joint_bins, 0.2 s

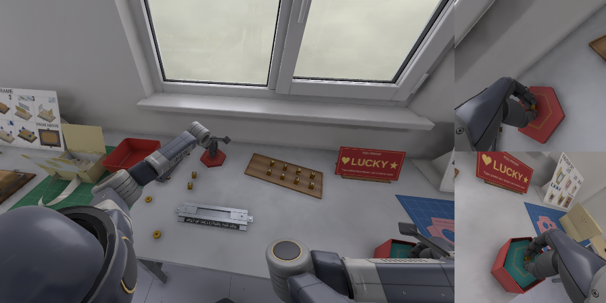R joints -38 53 85 118 -32 -80 -41, 439 -365 86, 3 -3 -100, 87 -49 3, 7, tips 14 36 124, 23 57 125, 7 58 126, -10 42 59, -21 40 54. L joints 47 62 -73 65 40 -60 30, 649 344 29, 0 0 -100, -97 -23 0, 6, tips 15 -35 124, 24 -56 126, 6 -55 126, -10 -42 57, -22 -41 53. Torso joints 498. Base. Camera 111 34 606, 68 30 -67, 40 -92 0

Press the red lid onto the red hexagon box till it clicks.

128 128 127 128 127 128 128 0 128 128 128 128 128 128 128 128 128 128 128 128 128 128 128 128 128 128 128 128 128 128 0 128 128 128 128 128 128 128 128 128 128 128 128 128 128 128 128 128 128 128
